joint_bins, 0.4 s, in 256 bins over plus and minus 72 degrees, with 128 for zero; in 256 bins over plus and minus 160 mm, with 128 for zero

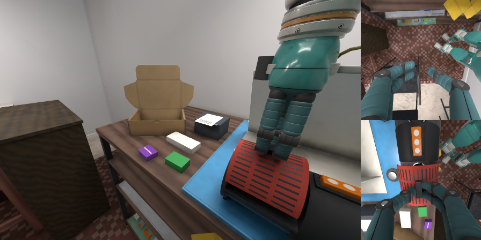R joints 89 71 -78 130 -87 81 126, 342 -189 960, 1 0 -100, -67 74 -1, 9, tips 0 -17 146, 12 9 146, -12 9 146. L joints 74 81 -45 124 105 -100 98, 349 263 1054, -1 -2 -100, -82 -58 2, 25, tips 0 22 145, 12 -20 147, -12 -21 147. Torso joints 484. Base. Head -9 23. Camera 200 -15 1077, 91 -15 -39, -16 -99 0

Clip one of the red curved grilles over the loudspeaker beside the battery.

126 131 129 130 128 125 130 0 128 128 129 128 126 128 128 128 128 128 128 128 128 128 128 128 51 128 128 128 128 128 128 128 128 128 128 128 128 128 128 128
